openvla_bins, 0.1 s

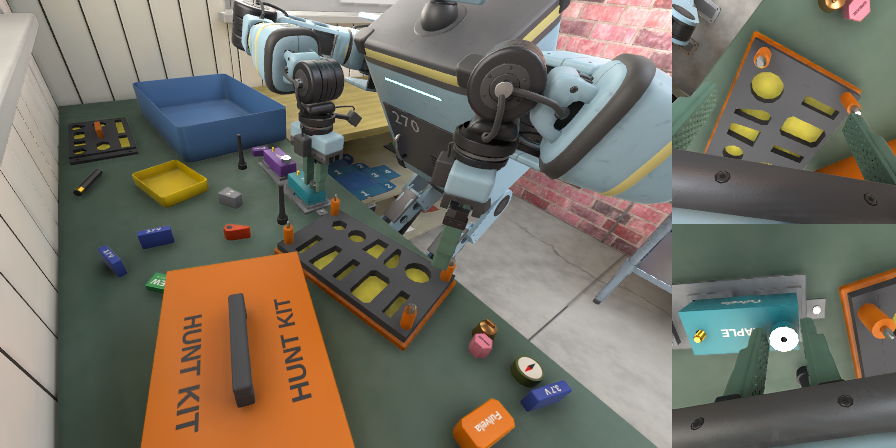R -47 -91 685, -7 78 63, 67 50 -54, 29. L 165 15 452, -6 78 62, -44 53 -72, 110. Base. Camera 419, 7 -78 -62

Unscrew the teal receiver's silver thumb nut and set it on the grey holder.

128 128 128 128 128 128 42 128 128 128 128 128 128 255 128 128 128
